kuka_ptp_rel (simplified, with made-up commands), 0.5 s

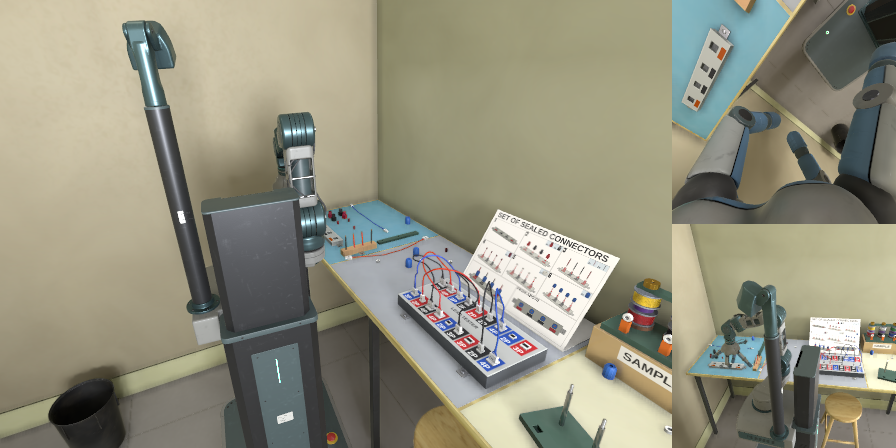R joints 103 -101 -5 121 -1 56 -94, 342 -172 215, 13 0 -99, -3 100 0, 19, tips 0 -19 158, 124 0 138, 0 19 157, -124 0 138. Torso joints 593. Base. Camera -982 50 731, 87 -27 -40, -32 -95 -5

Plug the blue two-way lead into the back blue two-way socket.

PTP_REL {A1 0.18, A2 0.07, A3 -0.13, A4 0.13, A5 -0.10, A6 -0.05, A7 -0.16}
GRIP(19.1)
SET_base({forward 85.0, left 3.8, turn_left 5.25})
